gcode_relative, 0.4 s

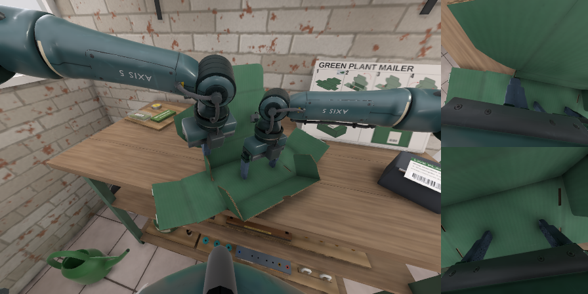R 434 -120 15, 1 1 -100, 44 -90 0, 99. L 429 38 93, 32 15 -94, 43 -90 1, 0. Base. Head 0 38. Camera 112 1 351, 79 0 -61, 0 -100 0

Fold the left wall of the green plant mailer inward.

T1 G91 G1 X0.0 Y0.0 Z0.0 A0.0 B0.0 C0.0 S99.9
T2 G91 G1 X-8.5 Y-4.2 Z-3.7 A0.6 B-0.7 C0.4 S0.0
